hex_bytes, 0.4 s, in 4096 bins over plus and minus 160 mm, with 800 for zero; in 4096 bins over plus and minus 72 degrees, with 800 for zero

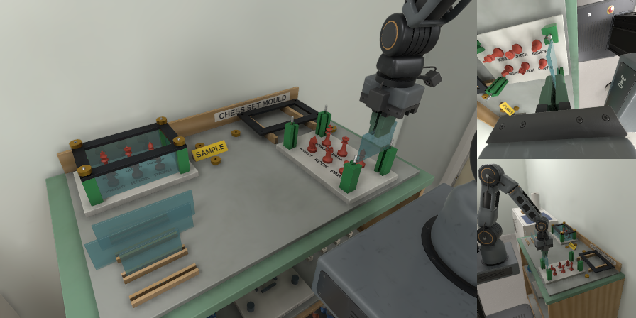R 293 326 557, 0 100 0, 52 0 -86, 4. Base. Camera 495, -1 58 81, 100 1 0

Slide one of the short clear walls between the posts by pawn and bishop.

7FF80186E800800800FFF800800800
